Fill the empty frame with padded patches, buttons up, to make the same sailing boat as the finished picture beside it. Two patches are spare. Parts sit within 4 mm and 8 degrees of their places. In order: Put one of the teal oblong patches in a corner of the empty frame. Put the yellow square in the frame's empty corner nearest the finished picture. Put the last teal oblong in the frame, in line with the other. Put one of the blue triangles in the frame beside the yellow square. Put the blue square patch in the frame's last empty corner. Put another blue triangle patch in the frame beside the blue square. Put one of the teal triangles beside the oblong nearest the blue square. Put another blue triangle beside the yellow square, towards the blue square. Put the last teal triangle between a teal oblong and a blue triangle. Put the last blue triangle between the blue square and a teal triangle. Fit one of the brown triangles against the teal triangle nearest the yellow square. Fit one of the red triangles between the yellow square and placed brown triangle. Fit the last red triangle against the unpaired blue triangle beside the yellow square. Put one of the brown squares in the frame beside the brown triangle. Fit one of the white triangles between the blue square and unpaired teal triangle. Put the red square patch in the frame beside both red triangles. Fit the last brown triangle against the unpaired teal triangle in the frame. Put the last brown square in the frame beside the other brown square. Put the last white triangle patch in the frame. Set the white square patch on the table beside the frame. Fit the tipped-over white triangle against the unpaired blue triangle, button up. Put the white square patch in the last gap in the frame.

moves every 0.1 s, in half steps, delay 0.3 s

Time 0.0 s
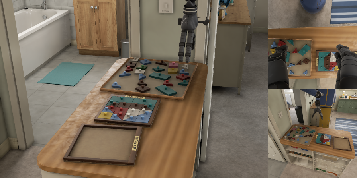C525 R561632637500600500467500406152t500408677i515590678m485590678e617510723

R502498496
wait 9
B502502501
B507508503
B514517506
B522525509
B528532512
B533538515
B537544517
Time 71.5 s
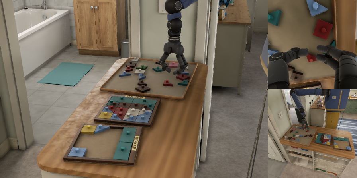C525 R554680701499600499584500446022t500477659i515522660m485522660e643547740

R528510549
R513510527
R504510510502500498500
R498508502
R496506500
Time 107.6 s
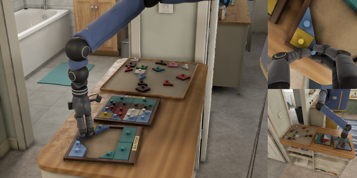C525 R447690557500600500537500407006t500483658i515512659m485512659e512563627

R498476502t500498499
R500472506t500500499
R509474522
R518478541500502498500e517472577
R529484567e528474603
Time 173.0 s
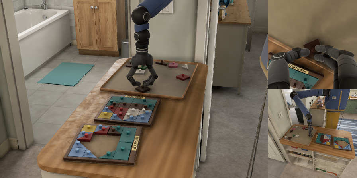C525 R509688667500600500598500519012t500482659i515516660m485516660e579546721

Rt500504500i500495500m500495500
Rt500499500i500499500m500499500
Rt500501499i500499499m500499499
hold
Rt500503499i500498499m500498499
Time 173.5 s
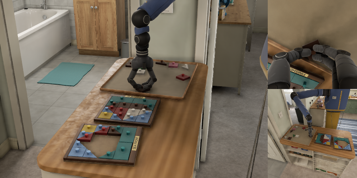C525 R509690667500600500598500519002t500485659i515510660m485510660e578547721

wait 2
R498494498
R498484496
R496472494e533484519
R496466490500502500500e531482517
R493466474500506500500e518488509
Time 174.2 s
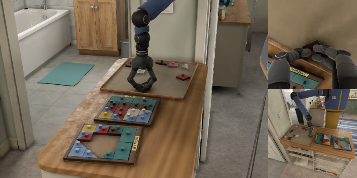C525 R509688667500600500598500519002t500486659i515511660m485509660e579546721

R486472453500510498500e500490500
R475480423500514498500
R470492401500518498500
R465498386500522500500
R461502378500524500500e442510455
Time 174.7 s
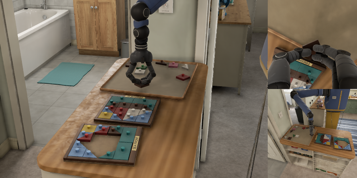C525 R506679657499600500599501512002t500486659i515511660m485509660e573541717

R463504374500524500500e438508449
R463502374500526498500
R463500376500526500500
R463506374498524500500e448518444
R461504374498524500500e449516438
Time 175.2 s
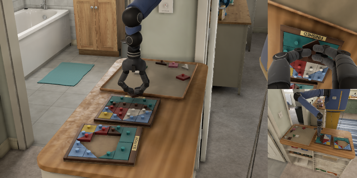C525 R496678624500600501599500489002t500486659i515511660m485509660e550544699

R463502374500524500500e449516436
R461502374500526500500e453518432
R463506376500526500500e457518430
R463504376500524500500e459516426
R463504378500524500500e467516430
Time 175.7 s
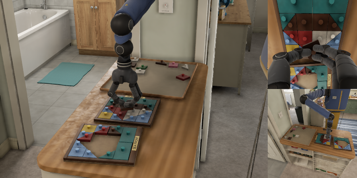C525 R487679590500600501594500466002t500486659i515511660m485509660e530549673

R465508386498522502500e471520435
R468510401498520502500e478516445
R477512425500514500500
R482510445500510500500
R489516468500506502500
